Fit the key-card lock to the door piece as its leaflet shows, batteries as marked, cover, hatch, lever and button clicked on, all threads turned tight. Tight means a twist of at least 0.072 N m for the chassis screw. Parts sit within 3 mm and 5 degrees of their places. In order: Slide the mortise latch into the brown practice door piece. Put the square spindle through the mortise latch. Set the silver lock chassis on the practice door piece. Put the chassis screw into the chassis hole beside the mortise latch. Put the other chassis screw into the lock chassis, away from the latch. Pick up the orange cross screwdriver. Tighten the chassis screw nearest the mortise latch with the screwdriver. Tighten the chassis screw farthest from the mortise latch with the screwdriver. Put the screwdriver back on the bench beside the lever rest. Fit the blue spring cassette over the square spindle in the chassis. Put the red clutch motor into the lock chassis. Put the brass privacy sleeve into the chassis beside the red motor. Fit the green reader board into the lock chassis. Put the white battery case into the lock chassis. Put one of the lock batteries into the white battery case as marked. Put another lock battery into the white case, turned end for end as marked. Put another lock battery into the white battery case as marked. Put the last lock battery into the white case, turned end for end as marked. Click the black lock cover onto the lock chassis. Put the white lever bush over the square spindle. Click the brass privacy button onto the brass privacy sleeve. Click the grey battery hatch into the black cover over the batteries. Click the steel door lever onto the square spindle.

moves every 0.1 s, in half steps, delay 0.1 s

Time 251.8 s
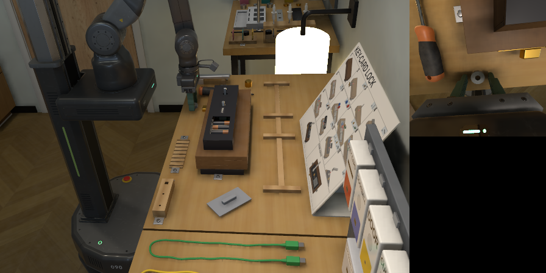C534 R473681563500600500486500401048e475532580

hold
hold
hold
R500494498500502500496
R502484498
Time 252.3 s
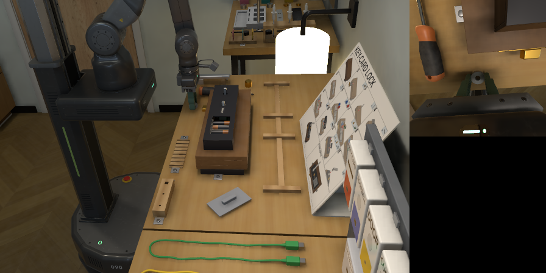C534 R473681563500600500487500401030e475532580

R507462493
R518440487
R534418474
R549404463
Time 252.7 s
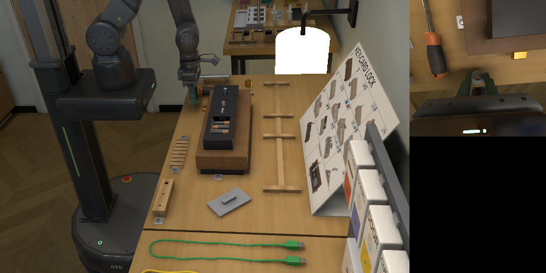C534 R475676562500600500486500401030e465525578

R561402453
R570410448
R583432438
R590456434
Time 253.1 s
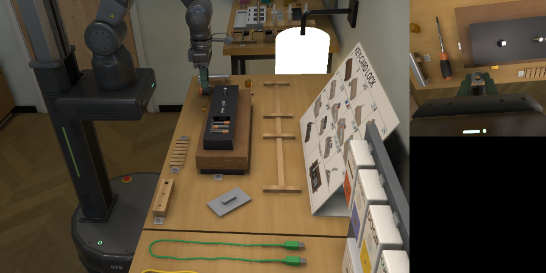C534 R488654552500600500486500401030e447515574

R585484439
R567504450
R541512469
R518512487
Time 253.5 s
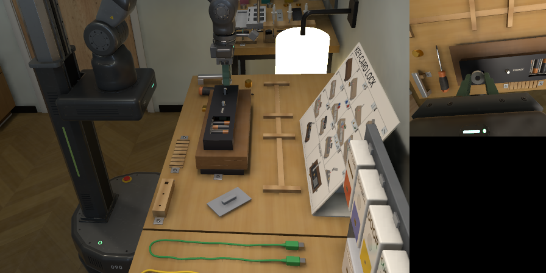C534 R505649539500600500486500401030e454519569

R503506495
hold
hold
hold
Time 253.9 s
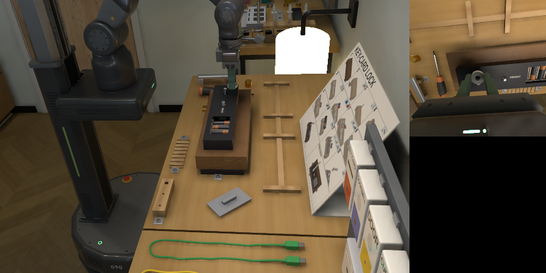C534 R508651537500600500486500401030e457520567

hold
hold
R498498502
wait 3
R494498501
R490498502
R486498502
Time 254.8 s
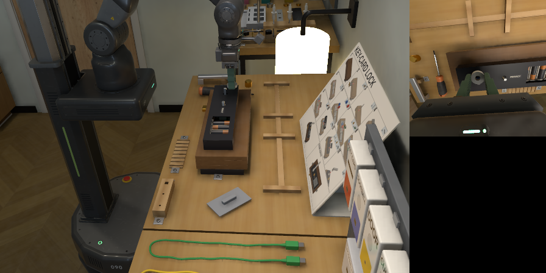C534 R507650538500600500486500401030e456520567

R480498503
R476500502
R478500502
R482498503
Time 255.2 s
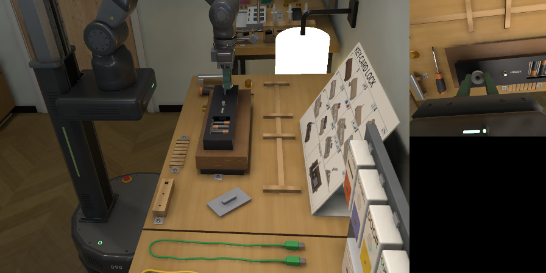C534 R503651538500600500486500401030e454519568

R488498502
hold
hold
R498500500
hold
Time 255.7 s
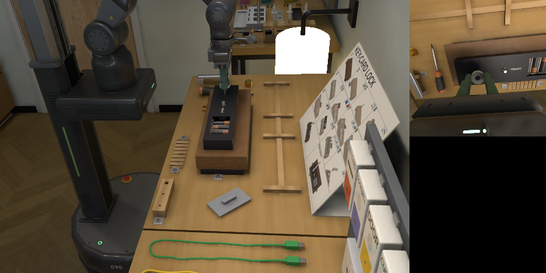C534 R501651538500600500486500401030e453518568

hold
R498502502
R498504500
R498508500
R498510500
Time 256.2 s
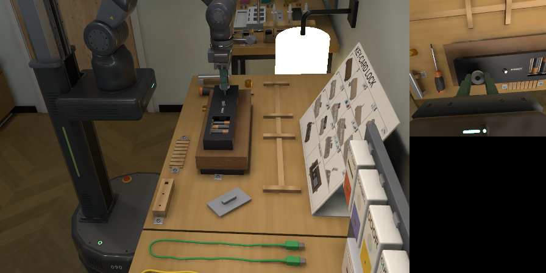C534 R501651538500600500486500401030e453519568

R498510502
R498510502
R498510502
R498512500
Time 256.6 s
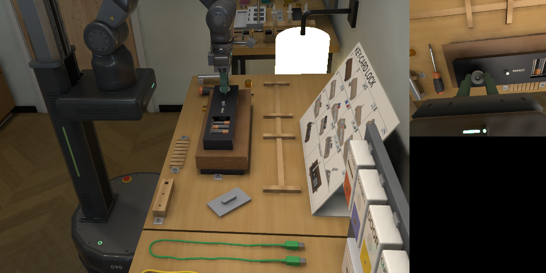C534 R501654538500600500486500401030e455520567

R498512500
R498510500
R498508502
R498508502
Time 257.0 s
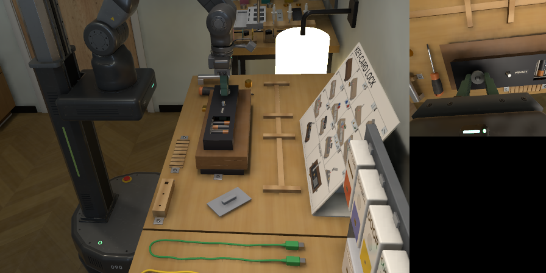C534 R501656538500600500486500401030e457521567

hold
hold
R498502500500500500510
hold
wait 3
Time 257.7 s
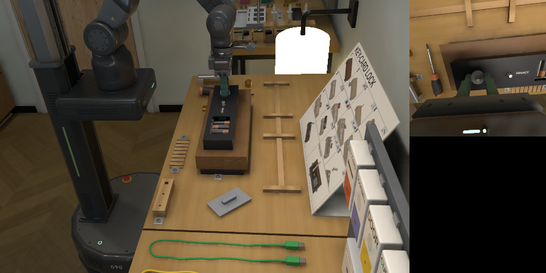C534 R501657538500600500486500401038e458521567

R498498500
hold
R498494500
R498490500
R498488500
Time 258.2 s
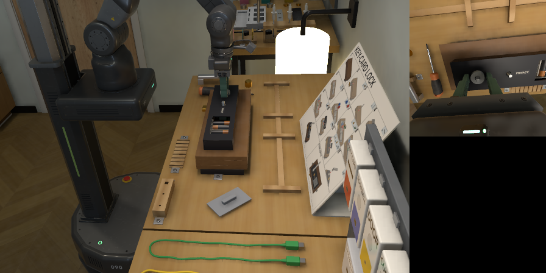C534 R501657538500600500486500401040e458521567

R498486500
R501480504
R502476510500500500503
R511474531
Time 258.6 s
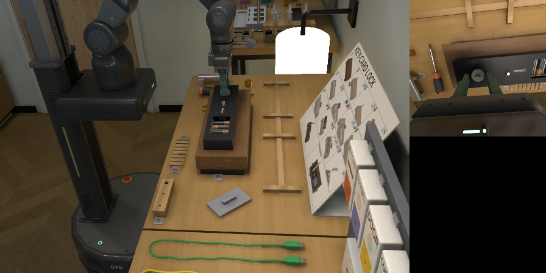C534 R502653539500600500486500401040e456520567

R521474555
R535490585
R542512605
R545534614
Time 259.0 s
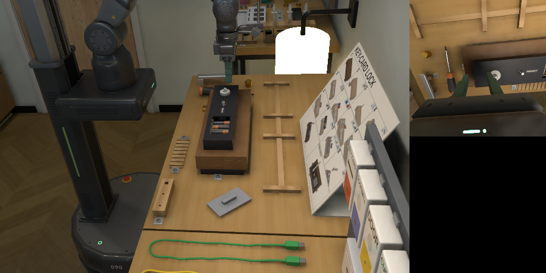C534 R507650552500600499486499401043e454518573

R545546614
R545556612
R545560610
R541558603
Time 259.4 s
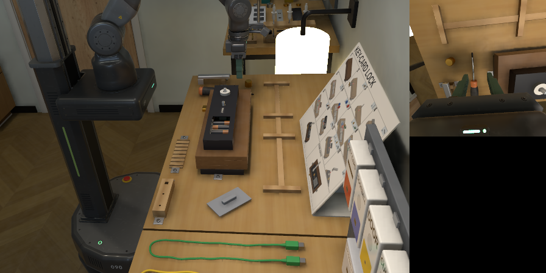C534 R516659573500600499486499401043e464524585

R536552591
R526538569
R515524544
R507510519
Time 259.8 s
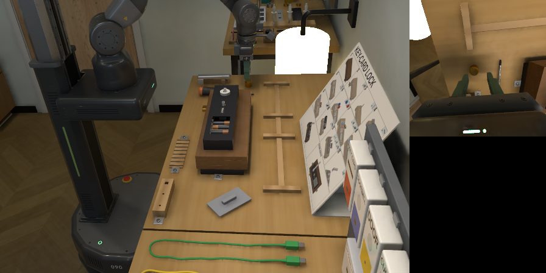C534 R525670594500600499486499401043e474533597

hold
hold
hold
hold
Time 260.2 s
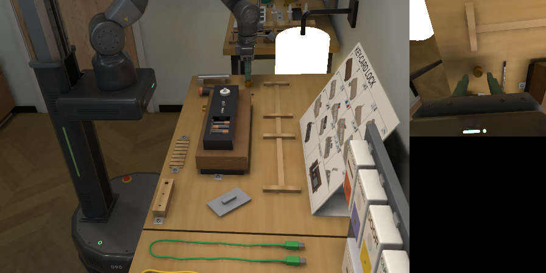C534 R525671595500600500486500401043e475534599

hold
R499498496
hold
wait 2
R498508500
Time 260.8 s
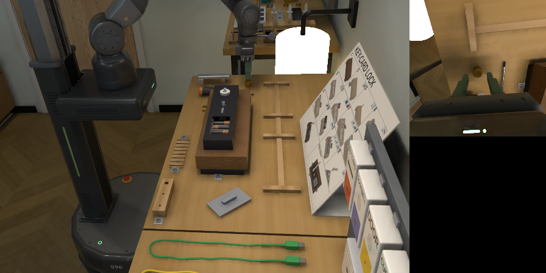C534 R525671595500600500486500401043e476534598

R496520501
R496532499
R496536499
R498530498
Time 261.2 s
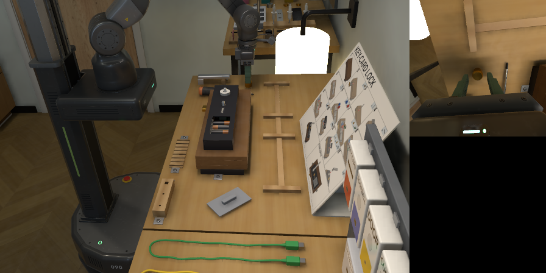C534 R525676595500600500486500401043e478537599

R498518500
hold
hold
R498498498502500500474
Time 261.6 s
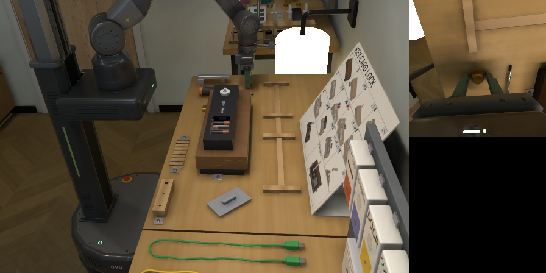C534 R525680595500600500486500401043e481540600

hold
R500500498
hold
hold
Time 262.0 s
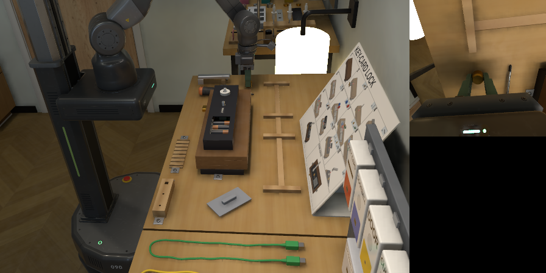C534 R525680595500600500486500401026e481540600

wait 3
R498494500
R498488498
R494474487
R489460473
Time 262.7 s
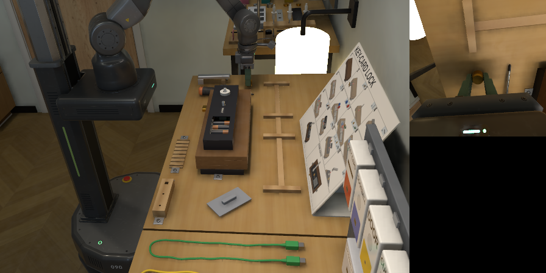C534 R525678594500600500486500401026e480539600

R482448450
R474440431
R467436414
R466436404
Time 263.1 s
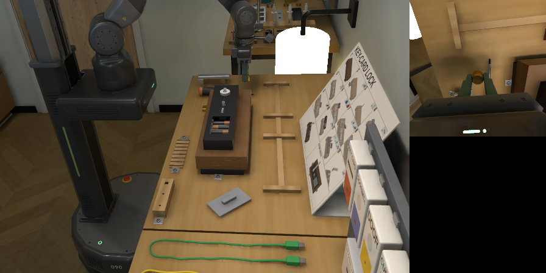C534 R521667583500600501486501401026e473531592

R465436400
R463438401
R463442399
R462450397
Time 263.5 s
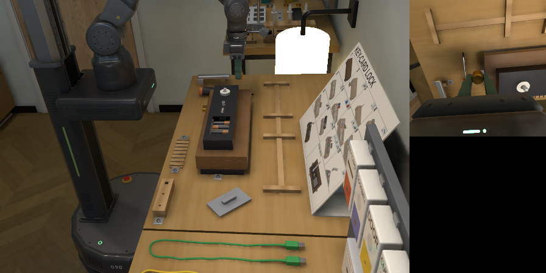C534 R513654562500600501486501401026e461522580

R462462393
R461474389
R461488389
R462502393
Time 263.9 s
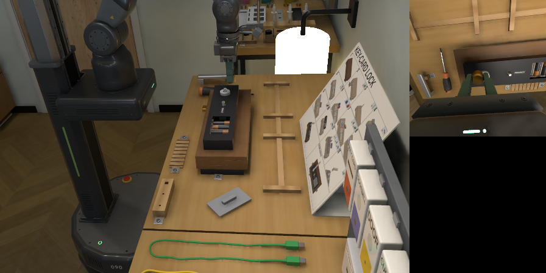C534 R506647542500600501486501401026e453518570

R467514410
R476520431
R487520458
R493514481
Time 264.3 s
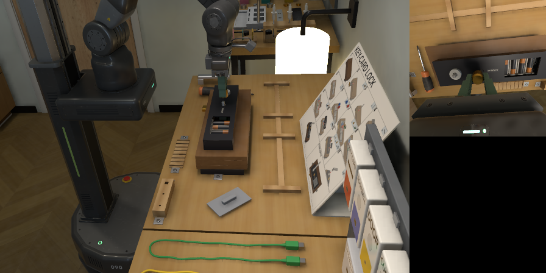C534 R499650522500600501486501401026e453520560

R495506495
hold
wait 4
R499500504
R499500506
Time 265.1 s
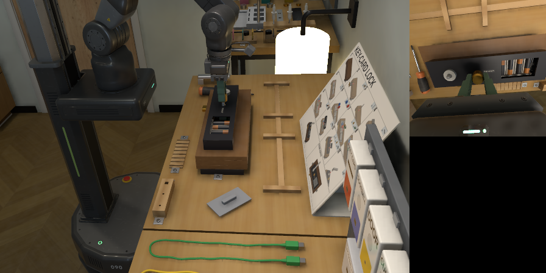C534 R499651520500600500486500401026e454521558

hold
hold
hold
R500500500
R500502500
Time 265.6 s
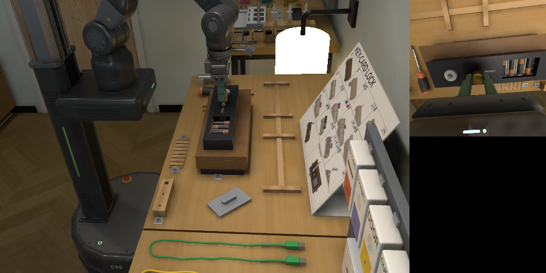C534 R499652521500600500486500401026e454521558

R498506500
R498508500
R498510500
R498510502
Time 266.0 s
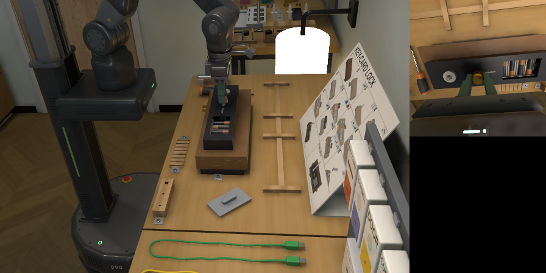C534 R499653520500600500486500401026e455522558

R498510502
R498510502
R498508500
hold
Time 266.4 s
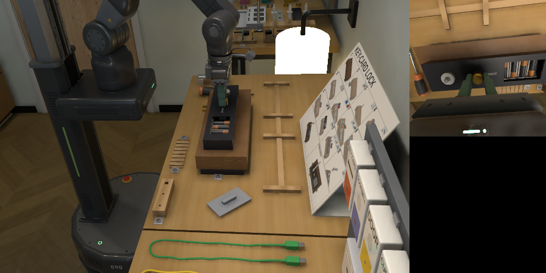C534 R499655520500600500486500401026e457523557

R498498502
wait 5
R498504502
R498508502
R498512502
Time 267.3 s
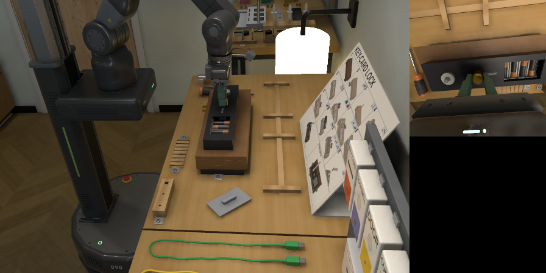C534 R499655520500600500486500401026e457523557

R498518502
R498520502
R498520502
R498520502
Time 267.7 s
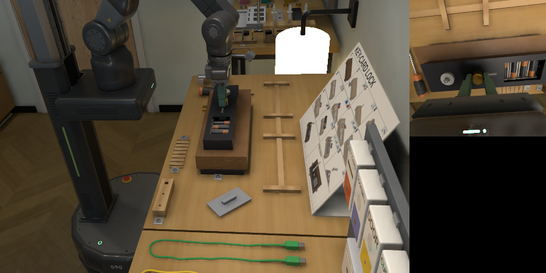C534 R499656520501600500487500401026e457523557

hold
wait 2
R498512502
R498508502
R498504502
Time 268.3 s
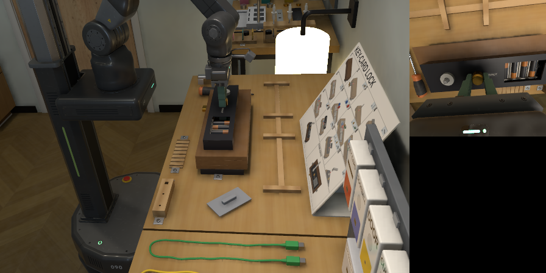C534 R499656520500600500486500401026e458523557

R498502502
R498500502
hold
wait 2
R498496502
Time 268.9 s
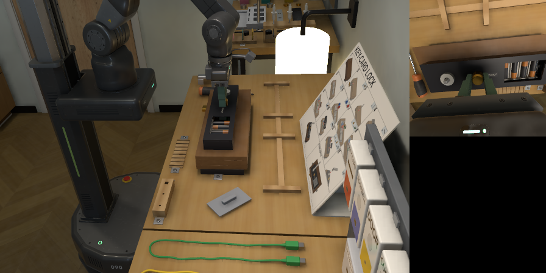C534 R499656520500600500486500401026e458523557

R498494502
hold
hold
R498500500
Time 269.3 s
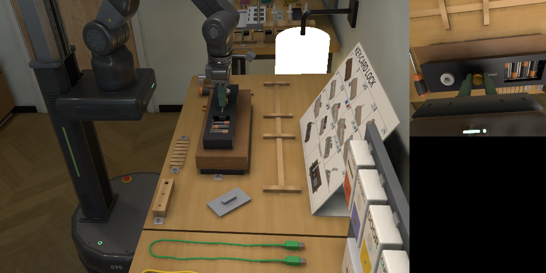C534 R499656520500600501486501401026e457523557

R498502500
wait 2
R498504502
R498508502
R498512502
R498516502
R498518502
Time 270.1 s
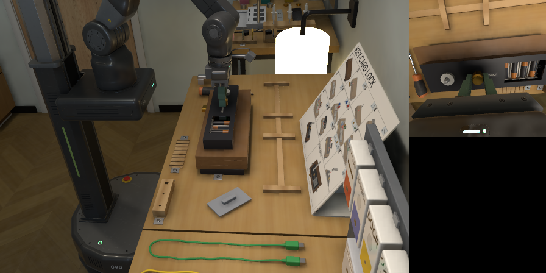C534 R499656520500600500486500401026e458523557

hold
hold
R498514502
R498508502
R498504502
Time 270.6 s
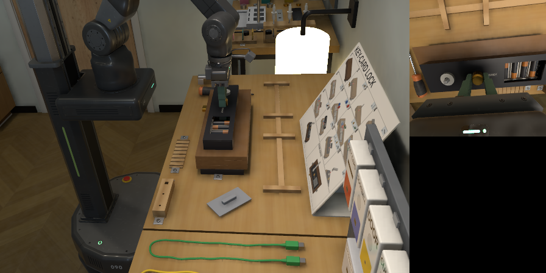C534 R499656520500600500486500401026e458523557

R498502502
R498500502
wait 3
R498496500
R498494500
R498496500
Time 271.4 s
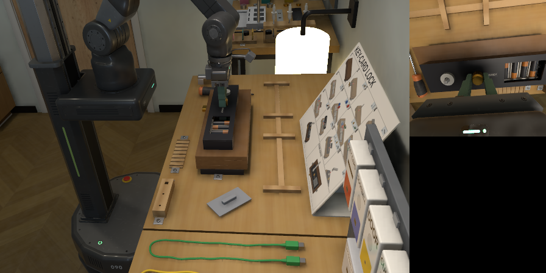C534 R499656520500600500486500401026e458523557

R498502502
hold
hold
hold
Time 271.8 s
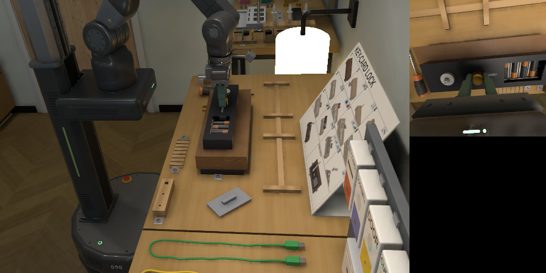C534 R499656520500600500486500401026e457523557

R498504500
R498508500
R498514500
R498516500
R498518502
R498520502
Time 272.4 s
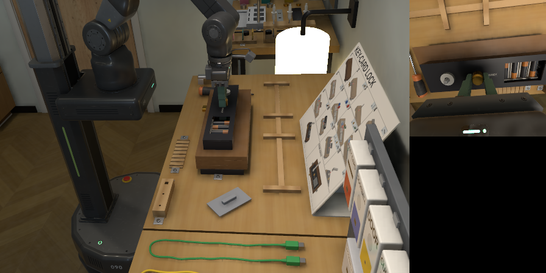C534 R499656520500600500486500401026e458523557

hold
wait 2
R498514502
R498508502
R498504502
